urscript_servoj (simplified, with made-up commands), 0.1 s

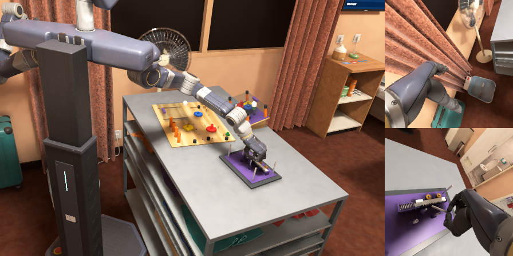R joints 28 66 97 86 -44 -50 -37, 204 -691 78, 0 0 -100, 3 -100 0, 0, tips 17 37 106, 19 53 108, 6 45 64, -10 42 58, -22 41 52. L joints 93 67 -43 99 75 -100 -10, 367 494 325, 0 0 -100, -100 0 0, 96, tips 15 12 123, 21 -106 124, 4 -106 125, -13 -107 122, -28 -104 102. Torso joints 660. Base. Camera -1013 -669 924, 84 19 -52, 28 -96 10
right: servoj([0.4835, 1.1526, 1.6954, 1.4940, -0.7763, -0.8791, -0.6534])
right: rq_move(255)
right: set_thumb([0.017, 0.037, 0.106])
right: set_index([0.019, 0.053, 0.108])
right: set_middle([0.006, 0.045, 0.064])
right: set_ring([-0.010, 0.042, 0.058])
right: set_little([-0.022, 0.041, 0.052])
left: servoj([1.6197, 1.1678, -0.7532, 1.7343, 1.3039, -1.7511, -0.1673])
left: rq_move(0)
left: set_thumb([0.015, 0.012, 0.123])
left: set_index([0.021, -0.106, 0.124])
left: set_middle([0.004, -0.106, 0.125])
left: set_ring([-0.013, -0.107, 0.122])
left: set_little([-0.028, -0.104, 0.102])
set_torso([0.660])
set_base([0.000, 0.000, 0.0000])

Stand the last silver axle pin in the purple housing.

right: servoj([0.4812, 1.1647, 1.6857, 1.5075, -0.7881, -0.8941, -0.6521])
right: set_thumb([0.018, 0.041, 0.104])
right: set_index([0.020, 0.049, 0.106])
right: set_little([-0.021, 0.041, 0.053])
set_base([0.000, 0.000, -0.0001])
